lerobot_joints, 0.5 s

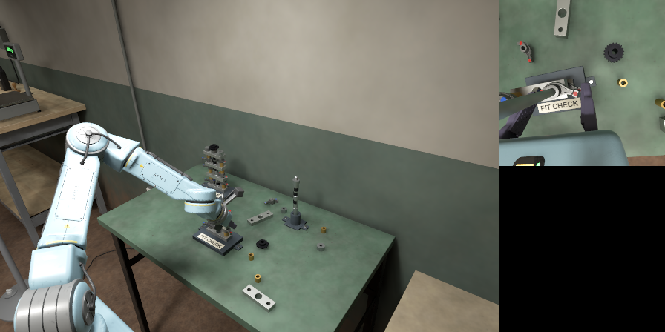R joints -51 59 -68 125 -48 -55 -75, 584 24 97, 58 0 -81, -1 -100 0, 69. Torso joints 493. Base. Camera -26 -592 767, 67 58 -47, 63 -77 -5
{"j1.pos": -51.0, "j2.pos": 58.7, "j3.pos": -68.4, "j4.pos": 124.7, "j5.pos": -48.3, "j6.pos": -55.2, "j7.pos": -75.4, "grip.pos": 96, "t1.pos": 493.1, "forward.pos": 0.0, "left.pos": 0.0, "turn_left.pos": 0.0}

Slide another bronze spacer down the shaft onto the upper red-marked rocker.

{"j1.pos": -51.6, "j2.pos": 54.4, "j3.pos": -71.8, "j4.pos": 129.1, "j5.pos": -50.6, "j6.pos": -57.5, "j7.pos": -78.7, "grip.pos": 96, "t1.pos": 493.2, "forward.pos": -0.2, "left.pos": 0.0, "turn_left.pos": 0.0}
